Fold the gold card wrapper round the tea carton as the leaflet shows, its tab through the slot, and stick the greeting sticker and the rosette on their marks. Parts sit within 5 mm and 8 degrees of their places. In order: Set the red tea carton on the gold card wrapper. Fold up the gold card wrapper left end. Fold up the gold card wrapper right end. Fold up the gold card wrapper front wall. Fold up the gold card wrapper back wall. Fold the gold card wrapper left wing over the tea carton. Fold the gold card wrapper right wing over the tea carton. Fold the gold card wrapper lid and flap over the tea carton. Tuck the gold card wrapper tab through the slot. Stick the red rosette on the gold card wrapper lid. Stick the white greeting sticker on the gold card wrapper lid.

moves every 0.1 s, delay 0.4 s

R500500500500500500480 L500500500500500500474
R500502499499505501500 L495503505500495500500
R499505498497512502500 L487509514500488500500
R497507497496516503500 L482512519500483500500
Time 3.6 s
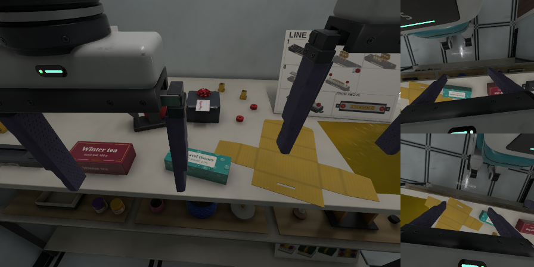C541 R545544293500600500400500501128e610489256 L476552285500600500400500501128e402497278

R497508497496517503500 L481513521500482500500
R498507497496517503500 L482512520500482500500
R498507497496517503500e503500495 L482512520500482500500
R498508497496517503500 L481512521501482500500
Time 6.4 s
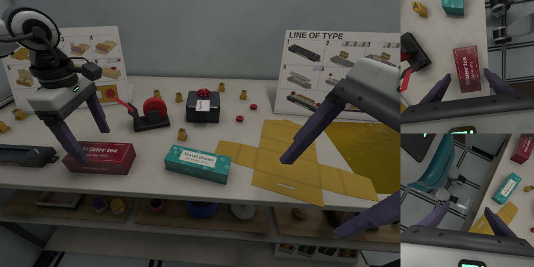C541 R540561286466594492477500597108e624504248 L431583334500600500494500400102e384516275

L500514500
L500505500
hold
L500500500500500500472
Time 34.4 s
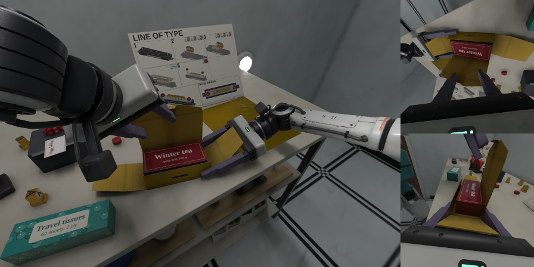C541 R498597331411537472470500595092e598547291 L476562328518574565413543475064e393493268

L481498486491487489500e480512480
L481499487490487489500e480515482
L481501489490488489460e481518484
L480503492491488489460e482520484
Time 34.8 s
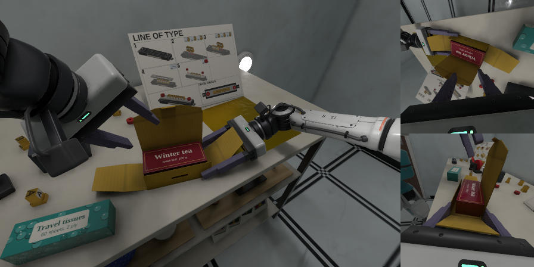C541 R498597331411537472470500595092e598547291 L468561321519579558428552454064e385498261

L479505493491488489460
L479507495490488489500
L479509498490488490460
L479510499491488490460
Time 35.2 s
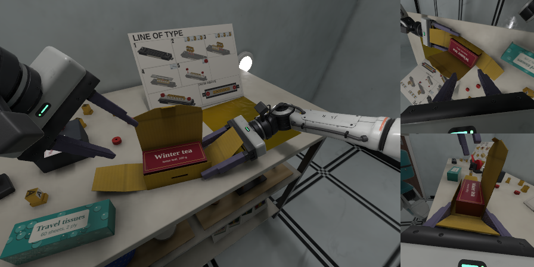C541 R498597331411537472470500595092e598547291 L459561316523583551448554434064e376505253

L479510500491487489500
L480511500491487489500
L481512500491488489500
L482514499491488489500
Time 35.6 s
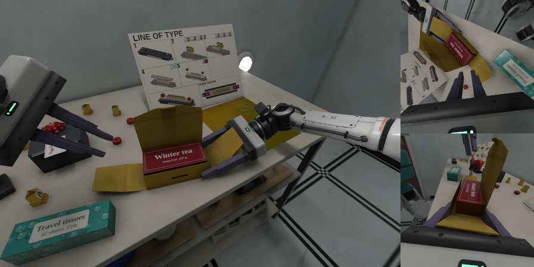C541 R498597331411537472470500595092e598548291 L450564314529586543470551419012e369515246

L483515499491488490500
L485516499490488490500
L487516499491488489500
L488517499491488489500
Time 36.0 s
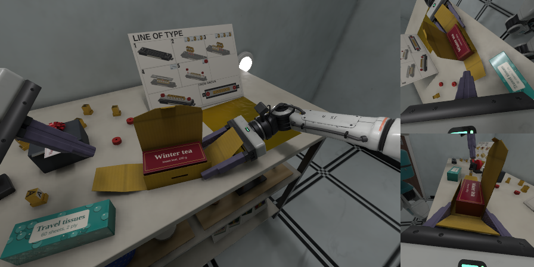C541 R498597331411537472470500595092e598548291 L441569314536585537495542409000e364526239

L489518499491488489500
L490519499491487489500
L490519499491487490500
L490519499491488490500
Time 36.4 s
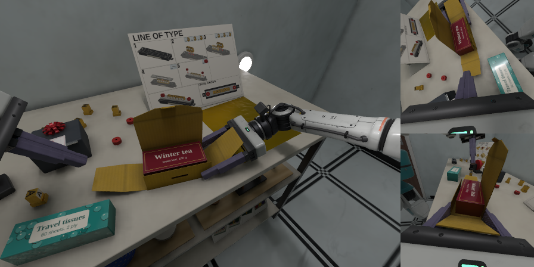C541 R498597331411537472470500595092e598548291 L435577314544584533518527405000e362535233

L491518499491489490500
L494511499495493494500
L498504500499498498500
L500500500500500500500
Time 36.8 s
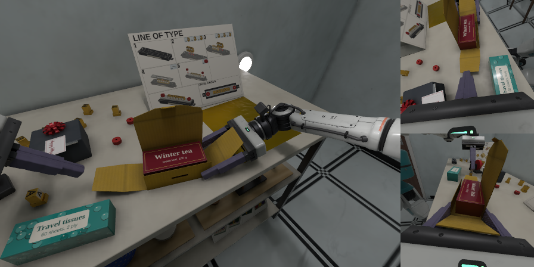C541 R498597331411537472470500595092e598548291 L431585313552580530539509408000e362542227

hold
R500501500500500500509 L500501500
L502507500
L504513500
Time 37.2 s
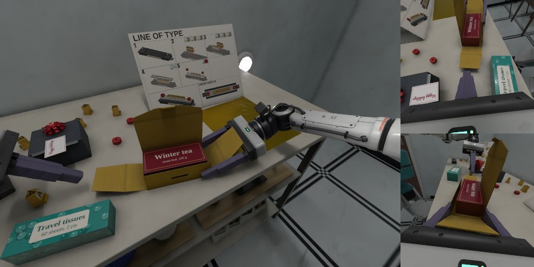C541 R498597331411537472470500595092e597548291 L428589313556578530547500412000e362545224

L505515501500499500500
R500500500 L506514501
R500500500500500500497 L509509502
L513501503
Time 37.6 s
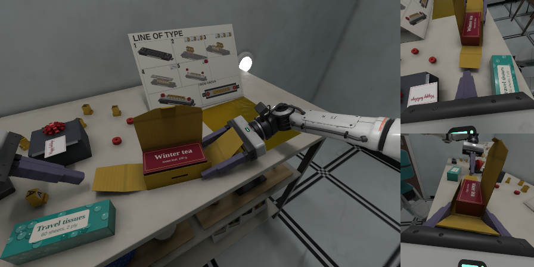C541 R498597331411537472470500595094e597548291 L429591313555578529547500412000e362545224

R500500500500500500496 L512491503500502499500
L510483503501503499500
R500500500500500500503 L514478504501503498500
L520477505501504498500
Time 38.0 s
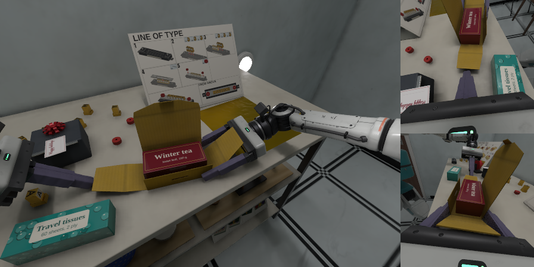C541 R498597331411537472470500595100e597548291 L433596314555578530548500412000e362543226

L523478507500504498500
L524478507500504498500
L526479507501504498500e505486523
L529482508501503498500
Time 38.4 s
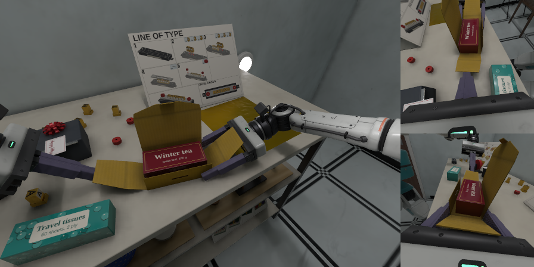C541 R498597331411537472470500595097e598548291 L439588315558576528544500410000e362540230

L531486509501503498500
L532489509501504498500
L532495509501504498500
L532502509501503498500
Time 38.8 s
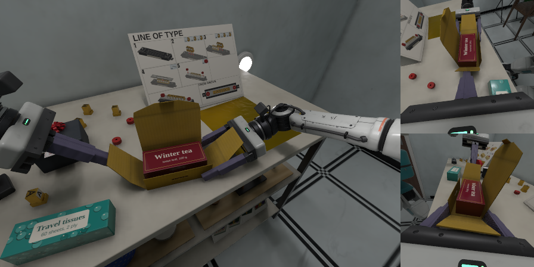C541 R498597331411537472470500595100e597548291 L450579318561575525538499408000e363532240

L528512508501503498500
L522521506501504498500
L514524504501504498500
R500500500500500500528 L508521502501503498500e504504509
